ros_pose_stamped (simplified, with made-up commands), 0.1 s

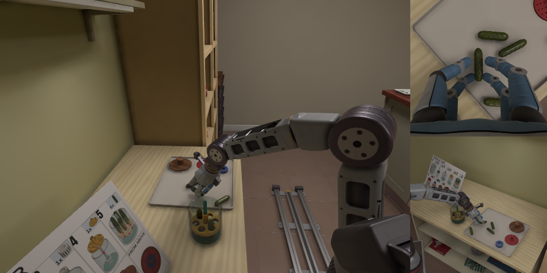R 852 57 52, 48 0 -88, 1 -100 1, 23, tips 18 -20 147, 18 19 147, -18 15 149, -18 -15 149. Base. Camera 271 539 626, 68 -60 -42, -67 -74 -3
pose: {position: {x: 0.8518, y: 0.0568, z: 0.0517}, orientation: {x: 0.968, y: 0.005, z: 0.249, w: 0.002}}
gripper: {position: 0.0231}
thumb: {thumb_x: 0.0184, thumb_y: -0.0196, thumb_z: 0.1466}
index: {index_x: 0.0184, index_y: 0.0195, index_z: 0.1466}
middle: {middle_x: -0.0184, middle_y: 0.0152, middle_z: 0.1490}
ring: {ring_x: -0.0184, ring_y: -0.0152, ring_z: 0.1487}
base: {forward: 0.0000, left: 0.0000, turn_left: 0.000}

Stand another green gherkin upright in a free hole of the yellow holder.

pose: {position: {x: 0.8290, y: 0.0563, z: 0.0664}, orientation: {x: 0.973, y: 0.078, z: 0.217, w: -0.012}}
gripper: {position: 0.0232}
thumb: {thumb_x: 0.0184, thumb_y: -0.0191, thumb_z: 0.1466}
index: {index_x: 0.0184, index_y: 0.0191, index_z: 0.1465}
middle: {middle_x: -0.0184, middle_y: 0.0105, middle_z: 0.1472}
ring: {ring_x: -0.0184, ring_y: -0.0105, ring_z: 0.1471}
